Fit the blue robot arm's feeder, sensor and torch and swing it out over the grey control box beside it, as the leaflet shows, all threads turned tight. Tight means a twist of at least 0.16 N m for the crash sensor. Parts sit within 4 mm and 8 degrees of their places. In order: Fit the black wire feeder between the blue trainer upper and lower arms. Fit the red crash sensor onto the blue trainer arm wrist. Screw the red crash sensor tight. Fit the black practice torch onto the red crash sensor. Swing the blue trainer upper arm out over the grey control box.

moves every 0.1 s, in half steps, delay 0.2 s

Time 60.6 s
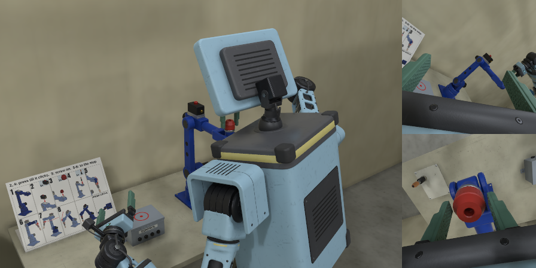C523 R529664653501600499414500449054e602628662 L430677533490481598582443497110e497720447

R498500501500500500460
R500500500500500500460
R500500500500500500490
R500500500500518500490
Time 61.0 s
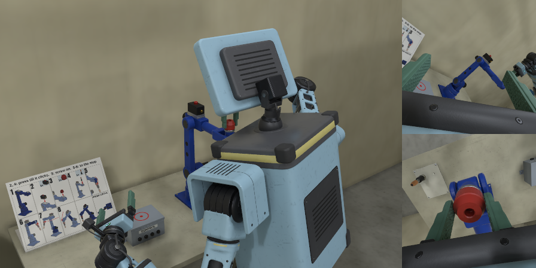C523 R529664653501600499414500449043e602628662 L430677533490481598582443497110e497720447

R500500500500560500490
R500500500500594500500
R501500502500608500500
R501500502500610500500e503488496
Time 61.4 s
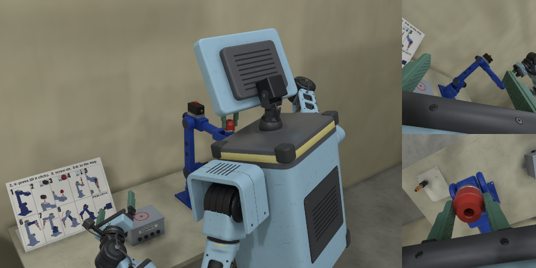C523 R529664653501600499403501476042e602628662 L430677533490481598582443497110e497720447

R501500502500610500500
R501500502500610500500
R501500502500610500500
R501500502500610500500e503488496
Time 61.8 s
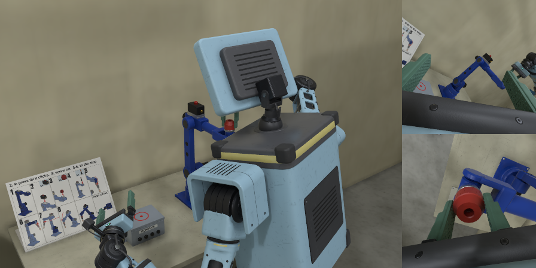C523 R529664653501600499416502554042e602626662 L430677532490481598582443497110e497720447

R501500502500612500500
R501500502500612500500
R503500501500610500500
R503500501500610500500e503490496
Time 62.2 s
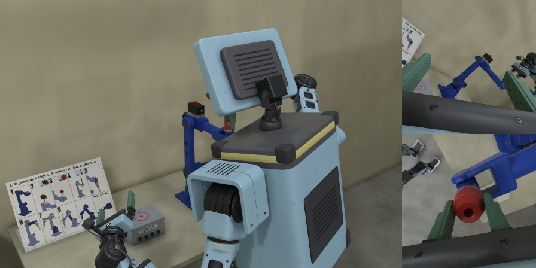C523 R529664653501600499484501599042e603624661 L430677533490481598582443497110e497720447

R503500501500610500500
R501500502500610500500
R501500502500610500500e501490497
R501500502500610500500
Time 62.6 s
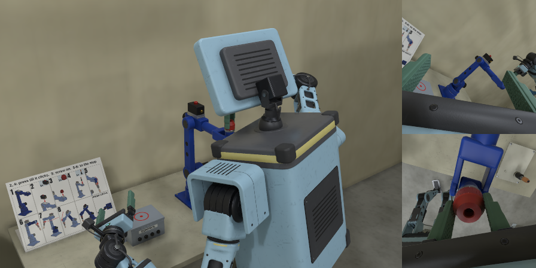C523 R529664653501600499561500579042e603623661 L430677533490481598582443497110e497720447

R503500501500610500500
R503500501500610500500e505488496
R503500501500610500500
R501500502500602500500
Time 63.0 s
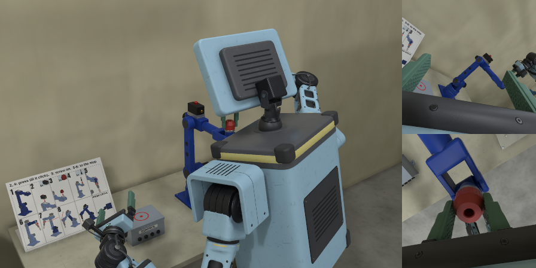C523 R529664653501600499600499509042e604621660 L430677533490481598582443497110e497720447

R501498502500578500500
R501498502500550500500
R501498502500524500500
hold
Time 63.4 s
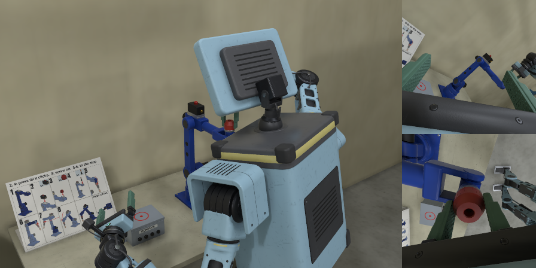C523 R529664653501600499583498444042e604620660 L430677533490481598582443497110e497720447

hold
R501498502500502500516
hold
hold
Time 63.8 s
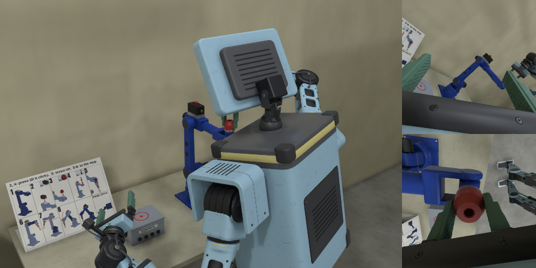C523 R529664653501600499581498442051e604620660 L430677533490481598582443497110e497720447

hold
R499496498
R499484498
R501466502500498500500
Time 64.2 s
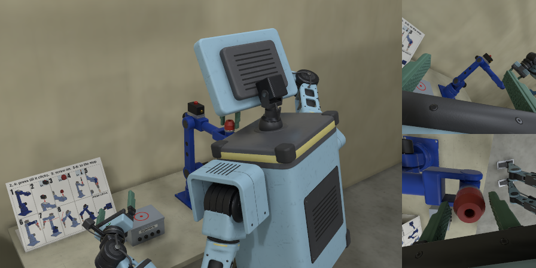C523 R529663653501600499581498441058e604620660 L430677533490481598582443497110e497720447

R504450505502496499500e499476494
R510448511504488500494
R516462523508474503500
R528484540515462504500
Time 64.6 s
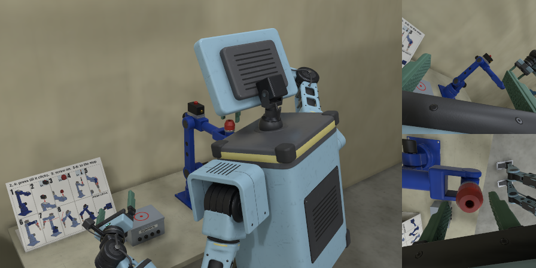C523 R530654654501600500583499445052e604616659 L430676533490481598582443497110e497720447

R540496554522446505500
R547502564528434502500
R551506568530430498500
R550510567530426494500
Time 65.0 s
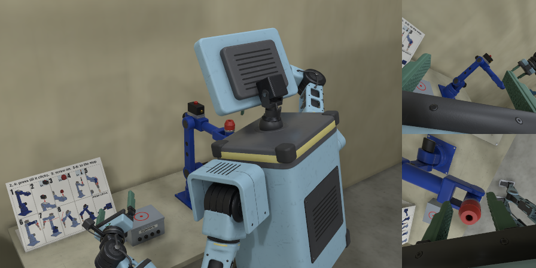C523 R537652665495599514598508481052e613621658 L430677533490481598582443497110e497720447

R551518559530426489500
R550528551530426483500
R547536541527426478500
R546546531524426472500
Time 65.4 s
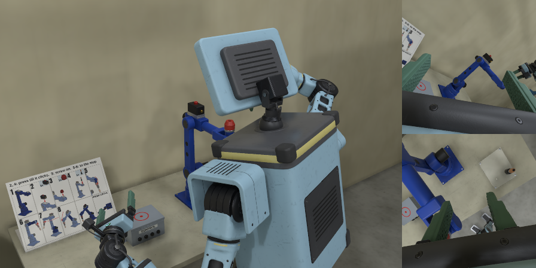C523 R548656678488595530593500537052e626632656 L430677533490481598582443497110e497720447

R544556521521426470500
R542566513517426467500
R542574504514428464500
R539578499510428462500e534544474
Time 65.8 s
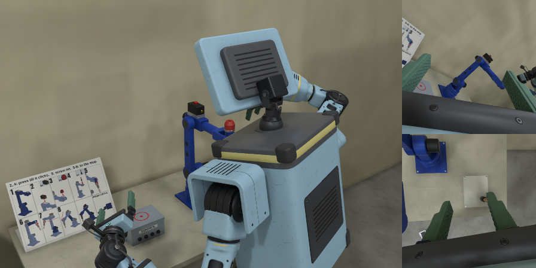C523 R558668684488592538557475578052e636642652 L430677533490481598582443497110e497720447

R538578497507428461500e532544473
R538578497507428461500e531542472
R538576497508428462500
R538580497506428462500
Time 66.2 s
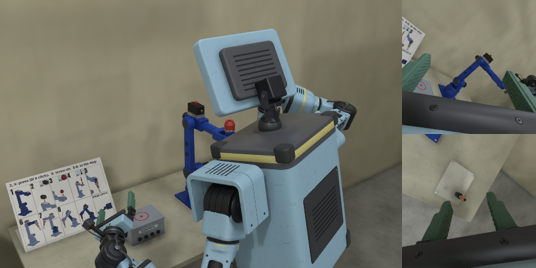C523 R567685683493592539500461592052e644652647 L430676533490481598582443497110e497720447

R538582497505430460500
R538578497506430462500e529518468
R538580497503428461500e525518470
R538580497502428459500e522508476
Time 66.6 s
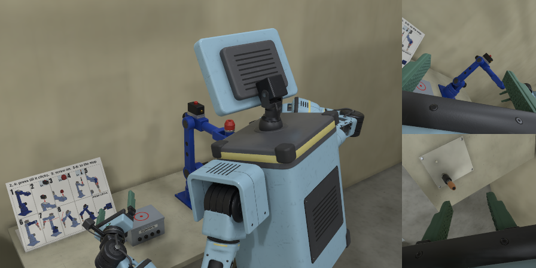C523 R575702682498591541443465574052e650656640 L430677533490481598582443497110e497720447

R538580497502430459500e520500481
R538584499501434462500e515490486
R532594511499440467500e499470507
R526600521498454474500e480462528
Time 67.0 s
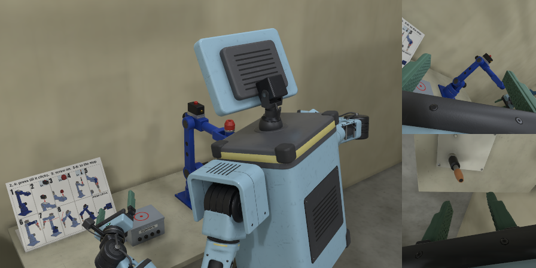C523 R584720682502591542407487533052e654656636 L430676533490481598582443497110e497720447

R515586526500472487500e470470535
R509572522499486494500e469484533
R503546519499496498500e472494525
R502528513e482496518
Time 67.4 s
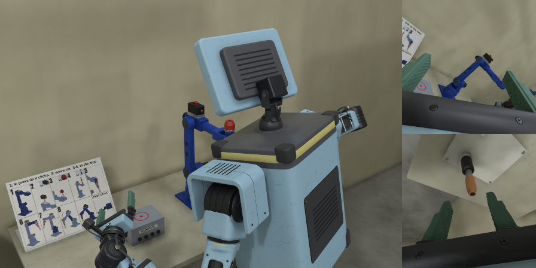C523 R588739687504591542400500509052e649651642 L430677533490481598582443498110e497720447

R501514506500500500500e491498509
Re499498503
hold
hold
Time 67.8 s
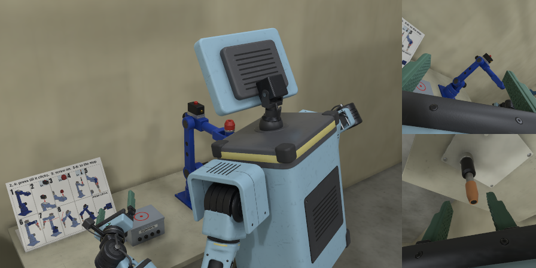C523 R588743689504591542400500509052e646650645 L430677533490481598582443497110e497720447

R497510504
R496524511500498500500
R496544520 L500500500
R496556524
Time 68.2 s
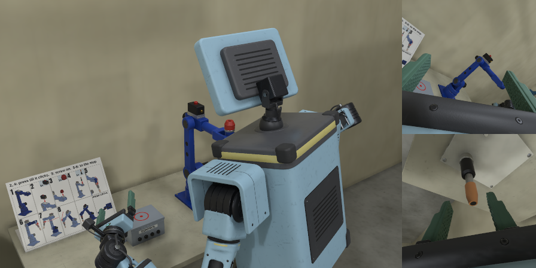C523 R588745689504591542400500509052e644650646 L430677533490481598582443497110e497720447

R499558525
R501550524
R500540518
R499528512e484514508
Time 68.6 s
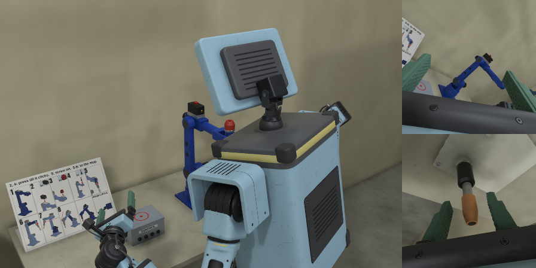C523 R588757695504591542400501509052e635652653 L430677533490481598582443498110e497720447

R501514506
hold
R497496504
R500500500498500501460
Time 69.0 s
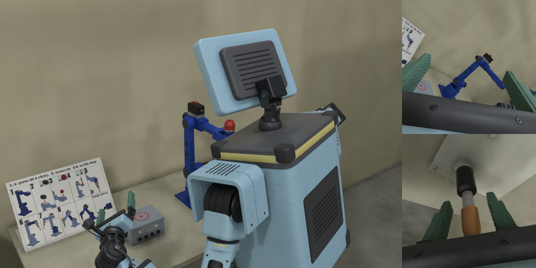C523 R588761697504591542400500508052e633654654 L430676533490481598582443497110e497720447

R500502500498500501460
R500500500500500500460
R499500498500498500463
hold
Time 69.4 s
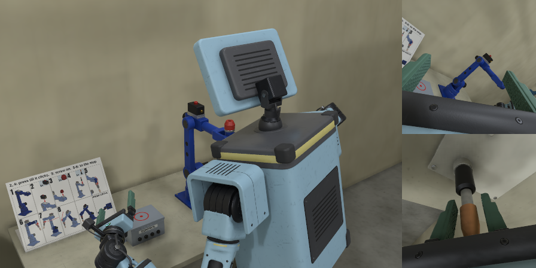C523 R588761697504591542400500508023e633654654 L430677533490481598582443497110e497720447

R500500500500500500500
hold
hold
R500486500
R500470500
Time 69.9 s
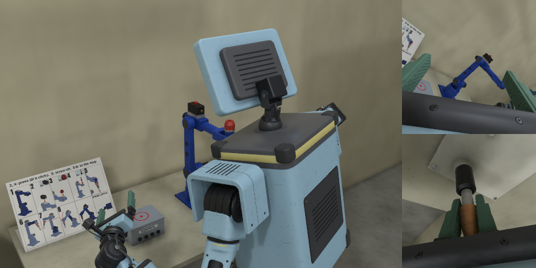C523 R588761697504591542400500508021e633654654 L430677533490481598582443497110e497720447

R500448500
R499428498
R494406496500496500500
R487392495499492498500
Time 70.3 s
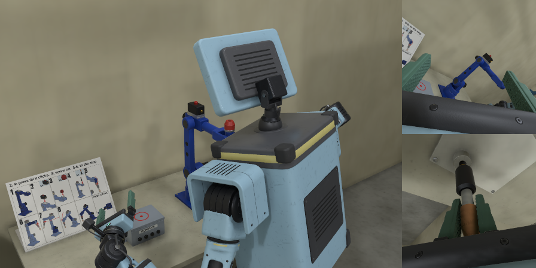C523 R588750697503591542400500508021e639651650 L430677533490481598582443497110e497720447

R474384493497484499500
R461386488495478498500
R453388485495474498500
R448388485495472498500e505504497
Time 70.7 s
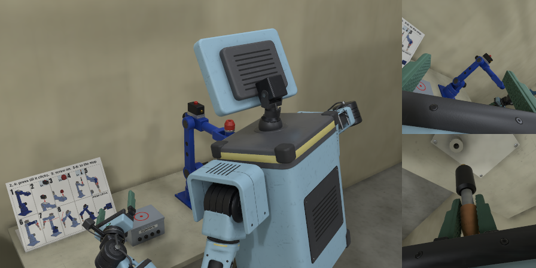C523 R582726695499592540400501497021e647647644 L430677533490481598582443497110e497720447

R450388484495470498500
R448386485497470499500
R447392484497470499500
R446388484497470499500
